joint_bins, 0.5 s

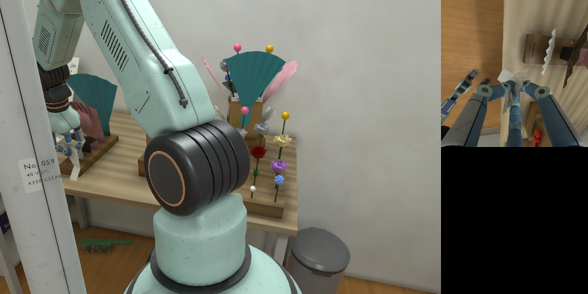R joints -13 35 96 -16 35 94, 535 92 84, 15 -9 -98, 34 -93 14, 0, tips 0 -7 146, 4 4 146, -5 4 145. Torso joints 273. Base. Camera -376 212 570, 71 -51 -47, -55 -83 7

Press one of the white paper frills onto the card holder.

134 130 115 70 174 207 83 128 128 128 128 128 128 128 128 128 128 128 128 128
